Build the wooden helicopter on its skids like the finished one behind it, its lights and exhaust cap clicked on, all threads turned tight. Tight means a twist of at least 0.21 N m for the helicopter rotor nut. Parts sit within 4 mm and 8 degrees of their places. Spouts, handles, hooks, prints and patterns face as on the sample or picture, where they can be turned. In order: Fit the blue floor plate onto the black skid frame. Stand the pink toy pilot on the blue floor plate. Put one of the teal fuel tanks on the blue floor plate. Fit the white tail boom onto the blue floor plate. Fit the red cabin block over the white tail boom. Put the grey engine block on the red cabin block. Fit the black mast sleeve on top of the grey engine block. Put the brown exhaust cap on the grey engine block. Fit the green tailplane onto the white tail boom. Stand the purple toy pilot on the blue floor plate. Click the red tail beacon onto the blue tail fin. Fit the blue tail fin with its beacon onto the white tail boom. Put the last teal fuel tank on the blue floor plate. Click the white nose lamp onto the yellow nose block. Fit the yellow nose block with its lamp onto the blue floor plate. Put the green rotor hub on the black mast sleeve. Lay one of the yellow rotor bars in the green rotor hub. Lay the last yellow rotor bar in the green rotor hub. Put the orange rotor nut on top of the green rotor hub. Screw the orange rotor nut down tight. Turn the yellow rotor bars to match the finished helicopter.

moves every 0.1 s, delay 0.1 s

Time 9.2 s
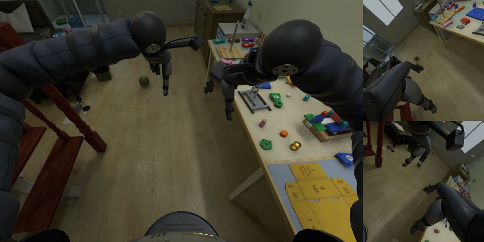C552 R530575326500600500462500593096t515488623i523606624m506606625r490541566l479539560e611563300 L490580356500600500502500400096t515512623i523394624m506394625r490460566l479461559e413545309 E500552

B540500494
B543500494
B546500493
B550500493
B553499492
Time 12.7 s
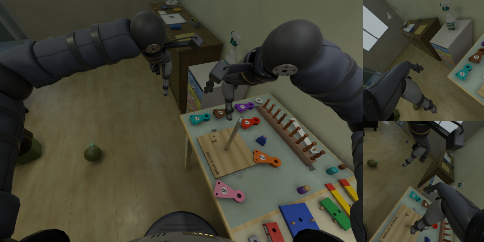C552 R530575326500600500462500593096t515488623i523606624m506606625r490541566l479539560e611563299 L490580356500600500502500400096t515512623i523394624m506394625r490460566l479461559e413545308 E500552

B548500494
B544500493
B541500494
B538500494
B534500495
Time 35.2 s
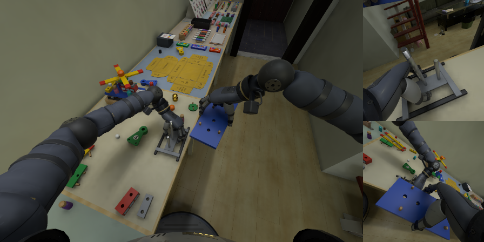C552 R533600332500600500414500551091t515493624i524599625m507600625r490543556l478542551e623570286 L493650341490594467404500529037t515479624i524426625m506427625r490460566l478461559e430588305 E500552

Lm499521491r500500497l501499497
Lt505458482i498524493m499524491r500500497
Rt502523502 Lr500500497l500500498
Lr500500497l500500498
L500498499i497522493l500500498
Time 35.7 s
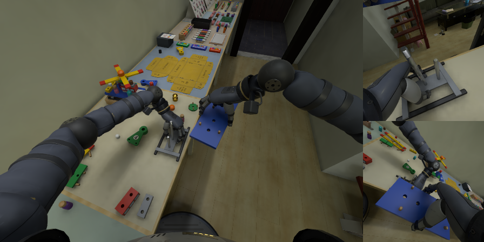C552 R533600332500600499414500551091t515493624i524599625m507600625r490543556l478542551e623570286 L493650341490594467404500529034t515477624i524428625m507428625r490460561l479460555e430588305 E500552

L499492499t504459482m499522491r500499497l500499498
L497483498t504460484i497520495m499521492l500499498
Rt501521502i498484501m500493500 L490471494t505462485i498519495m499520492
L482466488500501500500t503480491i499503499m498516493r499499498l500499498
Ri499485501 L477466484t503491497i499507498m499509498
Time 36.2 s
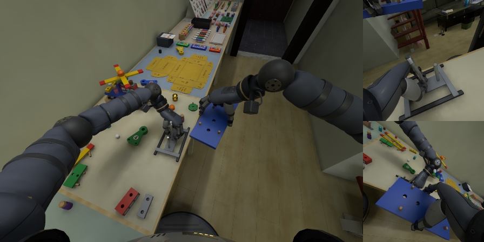C552 R533600332500600499414500551091t515493624i523599625m507600625r490543556l478542551e623570286 L491644339490594467404499529002t515457619i523440623m506438622r490459558l478459552e425586305 E500552

Rt501519502i499487502m500495500 L474469482500501500500t501501502i499504500m500505500l500499499
Rt500517502i499489502m500496500 L468478478500502500500t499506504i500501501m501504501r500498499e462490485
Rt500514502i499490502m500497500 L462491474t499504502e460493480
Rt500513502m500497500 L457502472499501500500t499517504i502490502m500492502r500501507l501502506e459497475
L457505470499502500500t499514503i502488503r500502508e462499472
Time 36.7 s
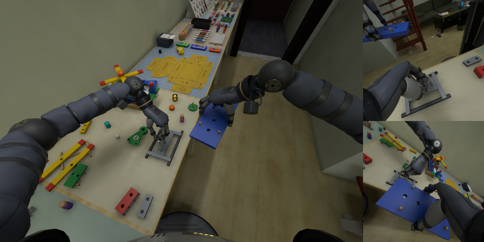C552 R533600332500600500414500551092t515493624i523599625m507600625r490543556l478542551e623570286 L475631329489594469405499531002t516459621i522443623m506442623r490457556l478458551e405582298 E500552

Ri500488502 L471505480i502486503m500491501e476499481
R499499499t500514503 L510500506500499500500i502488503m500496501e509501507
R500500500t500514502 L519499513i502490501r500500502l500500502
Ri499489501 Li501498500m500501500r500500502
Rt501514502 Li499504499r500500502l500500502
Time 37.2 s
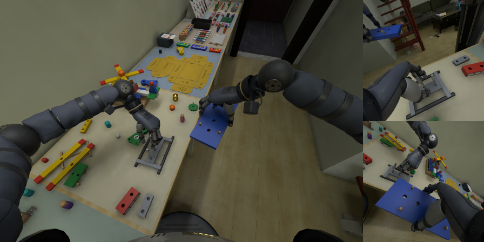C552 R533600332500600499414500551092t515493624i524599625m507600625r490543556l478542551e623570286 L469631325489594468405499531030t515473624i525427626m506429626r490459564l479460558e399581293 E500552

Lm500503499
Ri499490502 Lt500507500i499497499m500496499l500501501
Rt501513502 Lt500510500i500492500m500491499
Rt501512502i499491501m500498500 Li500492500m500490499
Rt501514502i499489501m500497500 Lm500495500
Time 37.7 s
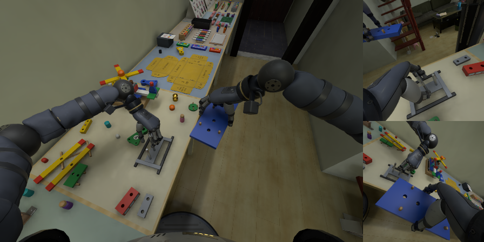C552 R533600332500600500414500551092t515493624i523599625m507600625r490543556l478542551e623570286 L469631325489594469405499531037t515479624i524427625m506426625r490459566l478461559e399581294 E500552

Rt501516503m500496501 Lm500500501
Rt501514503i499490502 Lm500502500
Rt501513502m500497500 L500497500
Rt501515502i499488502m500496500 L500491500
Rt501523502i499484502m500492500 L500482500
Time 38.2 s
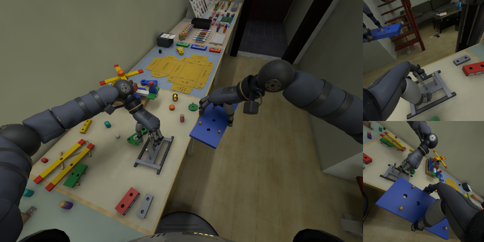C552 R533600332500600499414500551092t515493624i523599625m507600625r490543556l478542551e623570286 L469630325489594468405499531045t515483624i524423625m506423625r490459566l478461559e399580294 E500552

Rt501526502i499483502m500490500 L500471499
Rt501524502m500491500 L500462499
Rt501522502i499484502m500492500 L500457500
R498500500t501520502i499485502m500493500 L498459501500499500500e496481504
R490500499499499500500 L493468504501494500500
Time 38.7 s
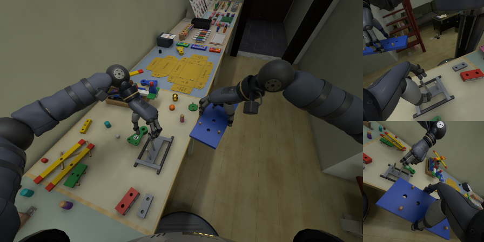C552 R533600332500600499414500551091t515494624i523599625m507600625r490543556l478542551e623570286 L469614325489594469405499531045t515483624i524423625m506423625r490459566l478461559e398575295 E500552

R480501499499497501500t501519503m500494501 L486479508503488501500
R466503499499496501500t501518503i499486502 L478489513506482501500
R457505499498495501500 L472494517508478501500
R451505498497495501500t501522502i499485502m500493500 L470496518508476501500
R448505498497494502500t501529502i499482502m500490500 L470495519508474501500
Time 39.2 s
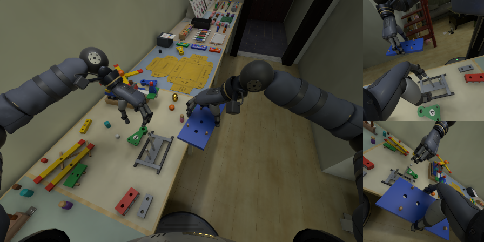C552 R517602332499600496411501545092t515493624i523599625m507600626r490543556l478542551e610574298 L459603331496597476400496501045t515483624i524423625m506423625r490459566l478461559e386568285 E500552

R447505498498494502500t501531502i499481502m500489500 L470495519508474502500
R447505498498494502500t501529502 L470495518509474502500
R447506498497494502500t501528502e456503521 L470496518509474502500e482489474
R449506498497494502500t501527502i499482502m500490500 L471496518508475502500
R454506498498495502500 L474495517508477501500
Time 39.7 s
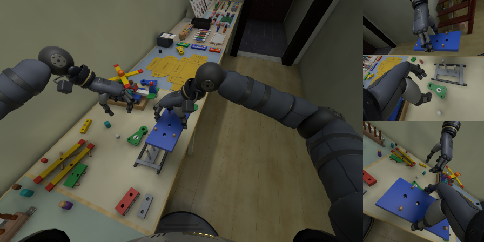C552 R488605330497599490406500534091t515493624i523599625m507600625r490543556l478542551e585577310 L442601342501600491412496453045t515483624i524423625m506423625r490459566l478461559e376563272 E500552

R463508499498496501500 L478496514507480501500
R477509499499497501500 L484497509505486501500
R488508499 L490498506503491501500
R496505500t501526502m500491500 L496499503502495501500
R499502500 L499500501
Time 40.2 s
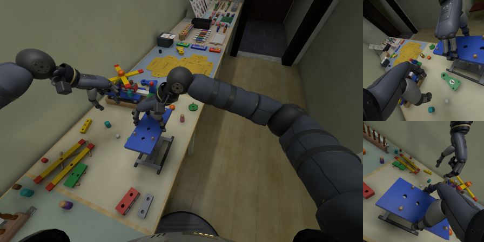C552 R474610329496599487404500529091t515493624i523599625m507600625r490543556l478542551e575579312 L433600348501600500428500431045t515483624i524423625m506423625r490459566l478461559e373561266 E500552

hold
hold
hold
hold
hold
hold
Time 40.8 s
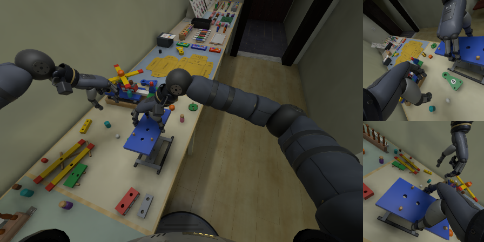C552 R473610329496599487404499529091t515493624i523599625m507600625r490543556l478542551e574580312 L433600348500600501429500429045t515483624i524423625m506423625r490459566l478461559e373561266 E500552

R501502500500499500500
R502505500
R502507500
R501507500
R500506500
R500505500
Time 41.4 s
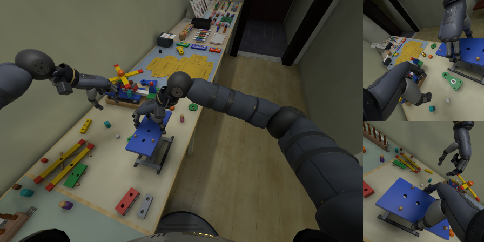C552 R474613329496599487404500528091t515494624i523599625m507600625r490543556l478542551e575581311 L433600348500600501429500430045t515483624i524423625m506423625r490459566l478461559e373561266 E500552

R500503500
hold
hold
hold
R500504500t501525502
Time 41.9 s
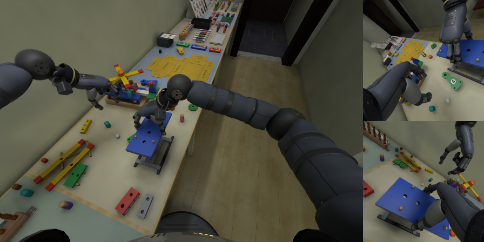C552 R474615329496599487404500528091t515493624i523599625m507600625r490543556l478542551e575582311 L433600348500600501429500430045t515483624i524423625m506423625r490459566l478461559e373561266 E500552

R500510499
R500515499501500499500
R500516499
R500514499
R500512499501500500500
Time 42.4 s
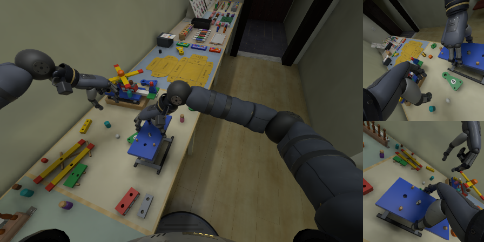C552 R474622329497599488404500528091t515493624i523599625m507600625r490543556l478542551e575585309 L433600348500600501429500430045t515483624i524423625m506423625r490459566l478461559e373561266 E500552

R500507500
Rt501524502i499483502m500492500
hold
hold
R500503500t501523502
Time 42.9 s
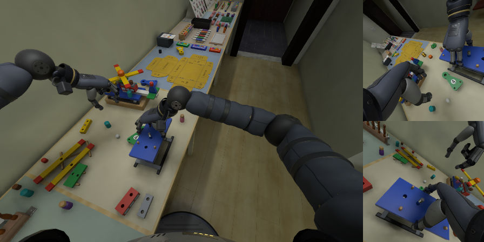C552 R473624329497599489404500528091t515493624i523599625m507600625r490543556l478542551e575586309 L433600348500600501429500430045t515483624i524423625m506423625r490459566l478461559e373561266 E500552

R500508500499501500500
R500515499
R500521500t501522502i499484502m500493500
R500525500
R500527500e500509495
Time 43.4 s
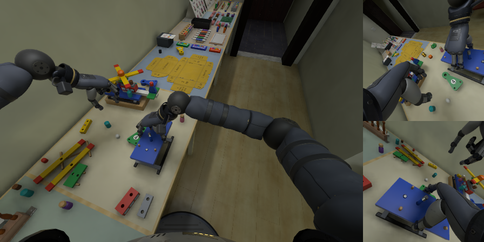C552 R473631329497599488404500529091t515493624i523599625m507600625r490543556l478542551e575590307 L433600348500600501429500430045t515483624i524423625m506423625r490459566l478461559e373561266 E500552

R500528500t501521503i499485502
R500526500t501520503m500494500
R500521499
R501515499t501522502
R501507500t501525502i499484502m500492500
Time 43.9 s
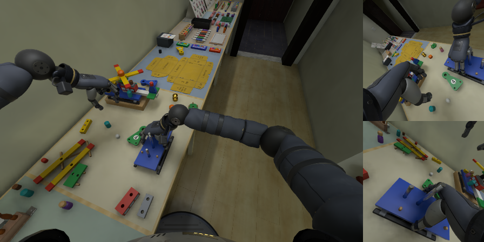C552 R473645329497599488404500529092t515493624i523599625m507599625r490543556l478542551e574595304 L433600348500600501429500430045t515483624i524423625m506423625r490459566l478461559e373561266 E500552

R500501500t501526502i499483502
R500500500t501525502
Rt501523502
Rt501517502i499487501m500494500
Rt500506501i500496501m500498500
Rt500499500i500501500m500501500
Rt500499500i500503500m500503500
Rt500498500i500503500m500503500
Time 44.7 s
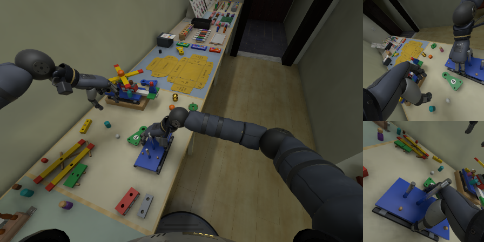C552 R473647329496599488404500529095t515491624i524600625m507601625r490543556l478542551e574596304 L433600348500600501429500430045t515483624i524423625m506423625r490459566l478461559e373561266 E500552

Rt500497500i500504500m500504500
Rt500497499i500504499m500504500r500500503l500499501
Rm499503500r500499504l501498505
R500499500r500498507l500499504
R500493500r500499504l500499503
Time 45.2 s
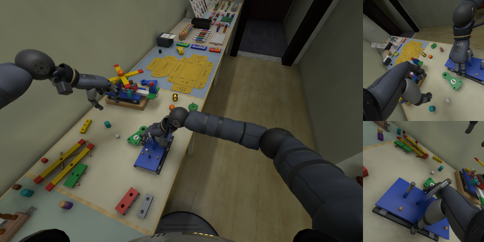C552 R473647329497599488404500529096t515487623i524604625m507606625r490542558l478540553e574596304 L433600348500600501429500430045t515483624i524423625m506423625r490459566l478461559e373561266 E500552

R501485501t500508502i500496500m500495500r500499506l500499505
R504477504500502500500t500516502i500489500m500488500l501499504
R507474509501505500500m500488500
R515479520502510499500i500494498m500488500
R523485530502515499500i500492499m500488500
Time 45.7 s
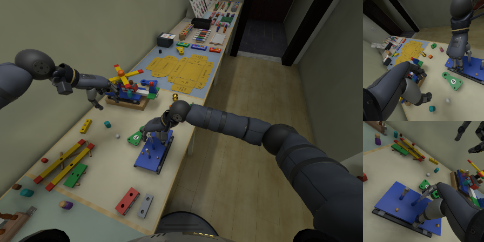C552 R475637332496599490406500534077t515501625i523592626m506594625r490540566l479539559e577591306 L433600348500600501429500430045t515483624i524423625m506423625r490459566l478461559e373561266 E500552

R528491536502518498500i500488500m500488500
R529495538503519498500t500501498i500487500m500488500
R530497539503520498500t500507499i500489500m500494500e512493500
R530498539503520498500t500510500i500495500m500495500e509492501
R529498539503520497500t500511500i500497500m500496500
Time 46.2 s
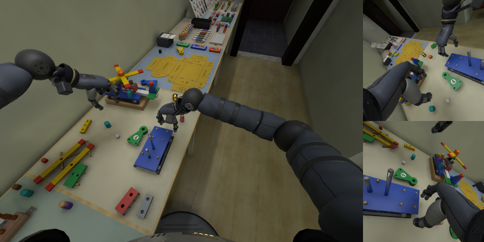C552 R491633353497600495424501565055t515508625i523577625m506579625r490540566l479539559e584588306 L433600348500600501429500430045t515483624i524423625m506423625r490459566l478461559e373561266 E500552

R529499538502519497500t500503500i500498500r500500499
R525499533502517498500t501517498i500490499m500490498r500500498l500500498
R520500526502514498500t500501500i501500500m500499500r499500500l500500501
R512505516502508499500t501517497i500494499m500493498r500500499l500500499
R506509508501504499500t499496500i500505500m500505501r500500501l500500501
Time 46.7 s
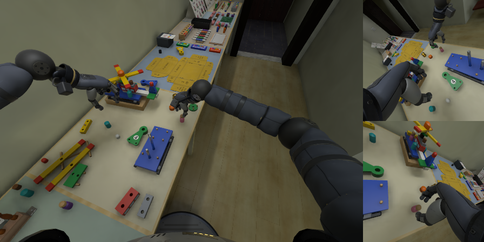C552 R503633370500600499446501584033t516523624i524570625m506571624r490540565l479539559e584586306 L433600348500600501429500430045t515483624i524423625m506423625r490459566l478461559e373561266 E500552

R502508502i500504501m500504501
Ri500505501
hold
R500500500
hold
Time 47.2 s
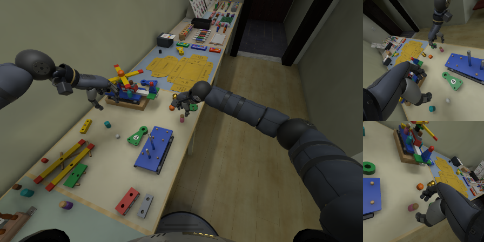C552 R505636372500600500449500586041t514519624i524575626m506575625r490540566l479539559e584587306 L433600348500600501429500430045t515483624i524423625m506423625r490459566l478461559e373561266 E500552

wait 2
R499505498
R498512498
R498518498
R499521499
R499521500501500501500
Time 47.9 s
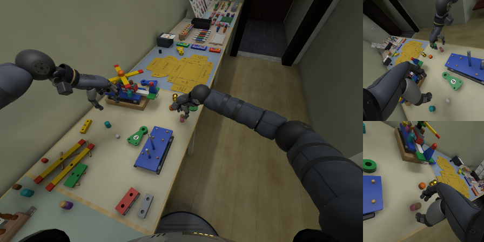C552 R504640371500600500449501586041t514519624i524575626m506575625r490540566l479539559e583590305 L433600348500600501429500430045t515483624i524423625m506423625r490459566l478461559e373561266 E500552

R500520499
R501516500
R500511500
R500505500
hold
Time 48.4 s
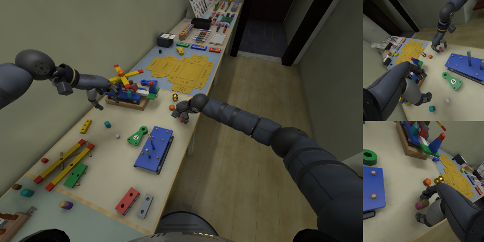C552 R504650371500600500449499586041t514519624i524575626m506575625r490540566l479539559e581594303 L433600348500600501429500430045t515483624i524423625m506423625r490459566l478461559e373561266 E500552

hold
Rt501508501i500491500m500491500
Rt501504500i500497500m500498500
Rt502519496i499491498m500491497r500500498l500500498
Rt500505500i500494500m500495500r499500500l501500500
Ri500496500m500496500r500500501
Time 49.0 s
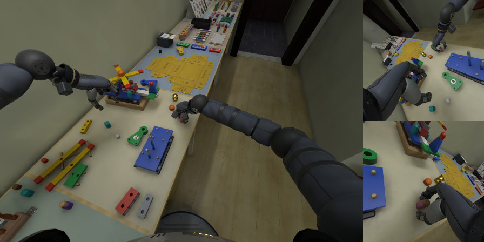C552 R504650371500600500449499586028t516526624i523569625m506570625r490540566l478539559e582594303 L433600348500600501429500430045t515483624i524423625m506423625r490459566l478461559e373561266 E500552

Rt499495501i500501500m500502501r500500501l500500501
Rt501515495i499494497m500494497r500500499l500500499
Rt504534486i498483494m499484493r500500497l500500497
Rt505541479i497478492m499479490
Rt505537480m499480491r500500497l501501497
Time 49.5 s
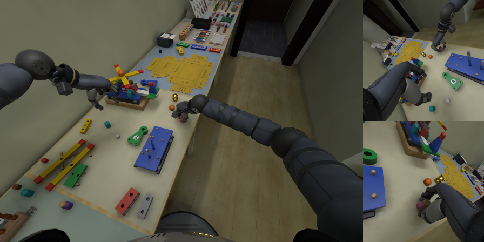C552 R504650371500600501449499586017t516533623i523564624m506565624r490540565l479539558e582594303 L433600348500600501429500430045t515483624i524423625m506423625r490459566l478461559e373561266 E500552

Rt504536481r500500497
Rt504533484i498481493m500482493l501501498
Rt503528487i499483495m500485494r500500497l500500498
Rt502523490i500486496m500488495l500500498
Rt500518493i499490497m499490496r500501497l500500498
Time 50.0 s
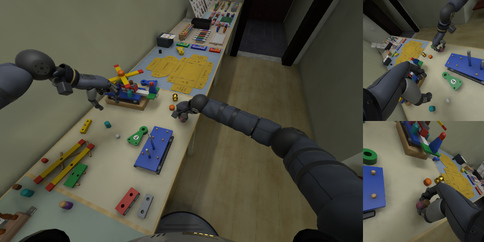C552 R504650371499600501449499586016t516534623i523564625m506564625r490540561l479540554e582594303 L433600348500600501429500430045t515483624i524423625m506423625r490459566l478461559e373561266 E500552

R500496499t499510497i499494498m500494498r500501497l500501498 L497501497500498500500t500497500i500501500m500501500
R499489499t499506499i499496499m500496499e502492505 L491504492500494500500t501487498i500506499m500505499r500500499l501500499
R495478495500499500500t499506499r500501498l500501499e503489506 L483508484500489500500t500496500i500502500m500502500r500501500l501500500
R487469488500498500500t500507498m500497499l500501499 L474512476500484500500t501487498i499507499m500507499r500500498l501500498
R481466482500496500500r499501499 L467515469500480500500t499506501i500498501m500499501r500500501l500500501
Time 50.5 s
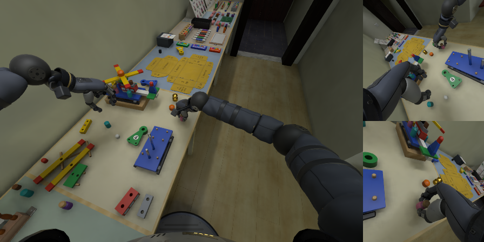C552 R502644370500600500448499585018t515531624i524563625m506565625r490541557l478541551e583590305 L427602343500600500438500421035t515476624i524426625m506426625r490460565l479461559e369559255 E500552

R477469478499495499500t501510497i499495499m500495498r499502499 L463516466500477500500
R474478475499495499500t501512497i499494499m500493498 L463517465500476500500
R469490471500494500500t501515496i499492498m500492498 L463518466500476500500
R465498466500493500500 L462518466500476500500
R462501464499493500500t501512497i499494498m500494498 L462518465500476500500
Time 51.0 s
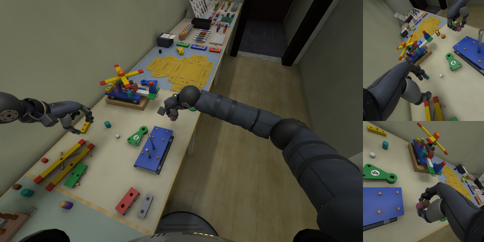C552 R490632358500600500441500581017t515532624i524563625m506564625r490543556l478542551e579589307 L410611327500600501473501404041t514481624i524425626m506425625r490460566l479461560e366550234 E500552

R464503466499493500500t501508498i499496499m500495498e479504502 L462518465500476500500e505481463
R468506469500494500500t501506498i499497499m500496498e480504501 L462518466499476500500e507485467
R476508477500495500500t501504499i500498500m500497499r500500501l501500501 L463518466499476500500e507486470
R485510486t500503499i500499499m500499499r500499502l501499502 L463518466500476500500e508489473
R494508494500499500500m500499500r500499503l501499503 L463517466500476500500e508493475
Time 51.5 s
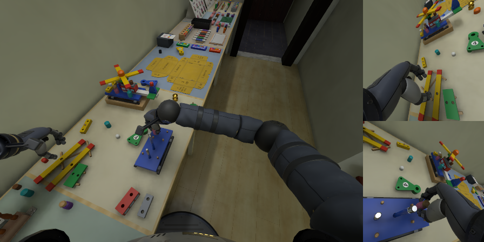C552 R473634341501600500432501573018t515531624i524563625m506564625r490543556l478542551e568592307 L389621308500600500518500402041t514481625i524425626m506425625r490460566l479461560e369540214 E500552

R498505497t500502500r500499503l500499503 L462517466500476500500e508497477
Rt500505499i499498500r500499503 L462518465500476500500
Rt501510497i499496499m500495498r500500501 L462519465499476500500
Rt501511497i499495499r500500498l501500498 L464517467499477500500
Rt501508498i499496499l501501498 L467516470500479501500
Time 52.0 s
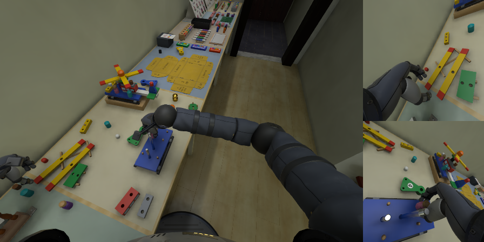C552 R471637339501600500431501572018t515531624i523563625m506564625r490542560l478540555e567593307 L367632287500600500562500422041t514481625i524425626m506425625r490460566l479461560e374538200 E500552

Rr500501497 L475515477500484501500
R500500500m500496499l500501498 L486515487500491500500
Rt500507498i500496499 L494512495499496500500
Rt500506498m500497499 L498506499
Ri500497499 L500502500
